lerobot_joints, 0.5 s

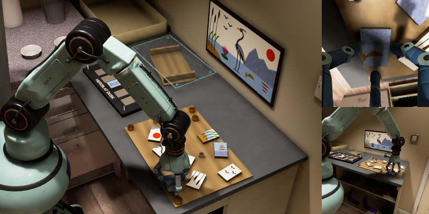R joints 38 29 105 7 41 -4, 372 -303 33, 0 0 -100, 78 -63 0, 56, tips 0 -36 147, 31 18 147, -31 18 146. Torso joints 286. Base. Camera -23 -1192 1171, 28 71 -64, 93 -37 0
{"j1.pos": 38.2, "j2.pos": 28.7, "j3.pos": 104.6, "j4.pos": 6.8, "j5.pos": 41.4, "j6.pos": -4.1, "grip.pos": 40, "thumb_x.pos": 0.0, "thumb_y.pos": -35.9, "thumb_z.pos": 147.0, "index_x.pos": 31.4, "index_y.pos": 18.0, "index_z.pos": 146.7, "middle_x.pos": -31.3, "middle_y.pos": 18.0, "middle_z.pos": 146.5, "t1.pos": 285.9, "forward.pos": 0.0, "left.pos": 0.0, "turn_left.pos": 0.0}

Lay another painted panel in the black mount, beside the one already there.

{"j1.pos": 38.1, "j2.pos": 29.7, "j3.pos": 104.8, "j4.pos": 6.9, "j5.pos": 40.2, "j6.pos": -3.8, "grip.pos": 39, "thumb_x.pos": 0.0, "thumb_y.pos": -36.6, "thumb_z.pos": 147.0, "index_x.pos": 31.2, "index_y.pos": 18.0, "index_z.pos": 146.7, "middle_x.pos": -31.4, "middle_y.pos": 17.6, "middle_z.pos": 146.4, "t1.pos": 285.9, "forward.pos": 0.0, "left.pos": 0.0, "turn_left.pos": 0.0}
